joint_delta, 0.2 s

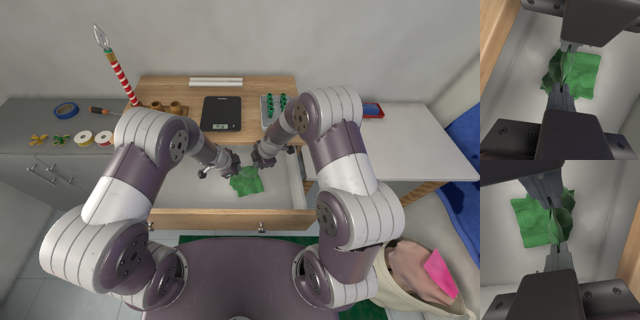R joints -12 24 31 98 30 17 -123, 463 -70 105, 18 19 -97, 93 28 23, 3. L joints -17 5 59 91 91 14 -148, 440 12 111, 33 -36 -87, -93 -27 -24, 2. Torso joints 692. Base. Head 0 55. Camera 14 0 780, 57 0 -82, 0 -100 0

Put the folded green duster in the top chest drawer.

R498524513497492494508503 L497521525482529513478498 B500500500 E501500
